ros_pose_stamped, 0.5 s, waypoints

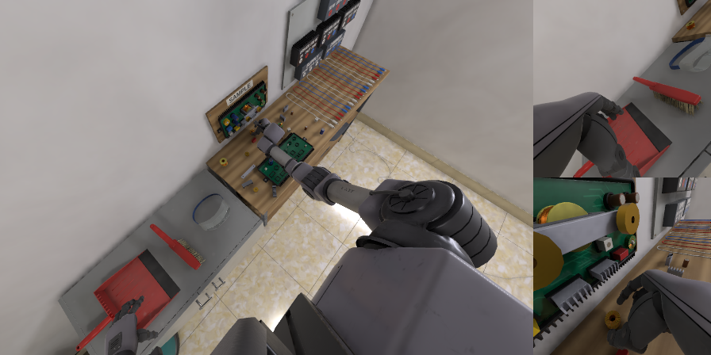R 635 -443 857, 56 32 -77, 35 -93 -14, 25, tips 15 19 124, 23 75 125, 5 44 74, -11 40 66, -27 38 59. L 345 373 975, 6 7 -100, -98 17 -5, 96, tips 15 12 123, 26 -105 124, 5 -106 125, -16 -106 122, -40 -102 103. Base. Camera 197 -42 1666, 24 -27 -93, -75 -66 0
right_pose: {position: {x: 0.6348, y: -0.4431, z: 0.8569}, orientation: {x: -0.929, y: -0.145, z: -0.319, w: 0.123}}
right_gripper: {position: 0.0254}
right_thumb: {thumb_x: 0.0154, thumb_y: 0.0187, thumb_z: 0.1244}
right_index: {index_x: 0.0230, index_y: 0.0745, index_z: 0.1255}
right_middle: {middle_x: 0.0050, middle_y: 0.0437, middle_z: 0.0739}
right_ring: {ring_x: -0.0113, ring_y: 0.0404, ring_z: 0.0660}
right_little: {little_x: -0.0270, little_y: 0.0375, little_z: 0.0592}
left_pose: {position: {x: 0.3449, y: 0.3729, z: 0.9745}, orientation: {x: -0.645, y: 0.763, z: 0.008, w: 0.044}}
left_gripper: {position: 0.0960}
left_thumb: {thumb_x: 0.0150, thumb_y: 0.0120, thumb_z: 0.1231}
left_index: {index_x: 0.0259, index_y: -0.1054, index_z: 0.1244}
left_middle: {middle_x: 0.0050, middle_y: -0.1062, middle_z: 0.1253}
left_ring: {ring_x: -0.0161, ring_y: -0.1064, ring_z: 0.1217}
left_little: {little_x: -0.0397, little_y: -0.1020, little_z: 0.1032}
base: {forward: 0.0000, left: 0.0000, turn_left: 0.000}

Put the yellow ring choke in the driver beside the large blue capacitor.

right_pose: {position: {x: 0.6448, y: -0.4422, z: 0.8429}, orientation: {x: -0.929, y: -0.145, z: -0.318, w: 0.121}}
right_gripper: {position: 0.0180}
right_thumb: {thumb_x: 0.0154, thumb_y: 0.0247, thumb_z: 0.1244}
right_index: {index_x: 0.0230, index_y: 0.0695, index_z: 0.1255}
right_middle: {middle_x: 0.0050, middle_y: 0.0434, middle_z: 0.0730}
right_ring: {ring_x: -0.0115, ring_y: 0.0404, ring_z: 0.0661}
right_little: {little_x: -0.0270, little_y: 0.0378, little_z: 0.0582}
left_pose: {position: {x: 0.3448, y: 0.3728, z: 0.9741}, orientation: {x: -0.647, y: 0.761, z: 0.010, w: 0.046}}
base: {forward: 0.0000, left: -0.0006, turn_left: 0.000}
